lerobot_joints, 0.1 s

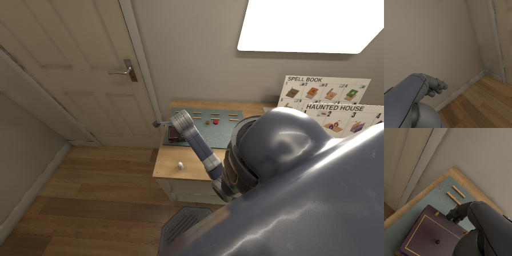R joints 35 10 -33 113 -14 -89 32, 456 -280 59, 1 2 -100, 81 -58 0, 78, tips 15 3 125, 24 96 126, 6 96 125, -10 43 56, -22 42 51. L joints 96 47 -25 136 68 -110 27, 310 393 299, 35 -11 -93, -84 -48 -25, 96, tips 15 12 123, 21 -106 124, 4 -106 125, -13 -107 122, -28 -104 102. Torso joints 573. Base. Head -41 52. Camera 89 -49 627, 46 -41 -79, -66 -75 0
{"right_j1.pos": 34.6, "right_j2.pos": 10.1, "right_j3.pos": -33.3, "right_j4.pos": 112.6, "right_j5.pos": -14.0, "right_j6.pos": -89.3, "right_j7.pos": 32.2, "right_grip.pos": 81, "right_thumb_x.pos": 15.0, "right_thumb_y.pos": 3.1, "right_thumb_z.pos": 125.1, "right_index_x.pos": 23.8, "right_index_y.pos": 95.8, "right_index_z.pos": 125.7, "right_middle_x.pos": 6.3, "right_middle_y.pos": 96.3, "right_middle_z.pos": 125.1, "right_ring_x.pos": -9.7, "right_ring_y.pos": 43.0, "right_ring_z.pos": 55.8, "right_little_x.pos": -22.0, "right_little_y.pos": 41.7, "right_little_z.pos": 50.7, "left_j1.pos": 95.8, "left_j2.pos": 46.5, "left_j3.pos": -24.6, "left_j4.pos": 136.3, "left_j5.pos": 68.1, "left_j6.pos": -110.1, "left_j7.pos": 27.1, "left_grip.pos": 100, "left_thumb_x.pos": 15.0, "left_thumb_y.pos": 12.0, "left_thumb_z.pos": 123.1, "left_index_x.pos": 21.1, "left_index_y.pos": -105.6, "left_index_z.pos": 124.2, "left_middle_x.pos": 4.0, "left_middle_y.pos": -106.2, "left_middle_z.pos": 125.3, "left_ring_x.pos": -12.6, "left_ring_y.pos": -106.9, "left_ring_z.pos": 121.5, "left_little_x.pos": -28.2, "left_little_y.pos": -104.4, "left_little_z.pos": 102.2, "t1.pos": 572.6, "forward.pos": 0.0, "left.pos": 0.0, "turn_left.pos": 0.0, "pan.pos": -41.3, "tilt.pos": 51.7}

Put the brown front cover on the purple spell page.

{"right_j1.pos": 34.7, "right_j2.pos": 9.9, "right_j3.pos": -33.3, "right_j4.pos": 112.7, "right_j5.pos": -14.0, "right_j6.pos": -89.2, "right_j7.pos": 32.2, "right_grip.pos": 66, "right_thumb_x.pos": 15.4, "right_thumb_y.pos": 16.2, "right_thumb_z.pos": 125.1, "right_index_x.pos": 23.2, "right_index_y.pos": 89.6, "right_index_z.pos": 126.6, "right_middle_x.pos": 6.3, "right_middle_y.pos": 89.8, "right_middle_z.pos": 125.1, "right_ring_x.pos": -9.9, "right_ring_y.pos": 43.1, "right_ring_z.pos": 55.8, "right_little_x.pos": -21.2, "right_little_y.pos": 40.9, "right_little_z.pos": 51.5, "left_j1.pos": 95.8, "left_j2.pos": 46.5, "left_j3.pos": -24.6, "left_j4.pos": 136.3, "left_j5.pos": 68.1, "left_j6.pos": -110.1, "left_j7.pos": 27.1, "left_grip.pos": 100, "left_thumb_x.pos": 15.0, "left_thumb_y.pos": 11.9, "left_thumb_z.pos": 123.1, "left_index_x.pos": 21.1, "left_index_y.pos": -105.6, "left_index_z.pos": 124.2, "left_middle_x.pos": 4.0, "left_middle_y.pos": -106.2, "left_middle_z.pos": 125.3, "left_ring_x.pos": -12.6, "left_ring_y.pos": -106.9, "left_ring_z.pos": 121.5, "left_little_x.pos": -28.2, "left_little_y.pos": -104.3, "left_little_z.pos": 102.2, "t1.pos": 572.6, "forward.pos": 0.1, "left.pos": 0.0, "turn_left.pos": 0.0, "pan.pos": -41.2, "tilt.pos": 51.7}
